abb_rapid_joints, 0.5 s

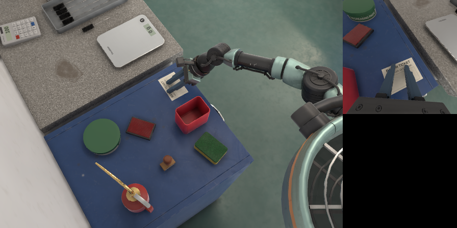R joints 16 76 -102 42 -61 42 -49, 689 184 15, 31 53 -79, 86 -50 0, 25. Torso joints 611. Camera 235 485 1020, 33 -22 -92, -55 -83 0
MoveAbsJ [15.7,76.0,-102.3,41.6,-60.8,41.8,-49.5], vmax, fine, tool0;
g_MoveTo 24.7;
Set_torso [611.1];

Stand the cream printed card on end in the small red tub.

MoveAbsJ [18.0,75.1,-101.4,41.2,-60.4,42.9,-52.6], vmax, fine, tool0;
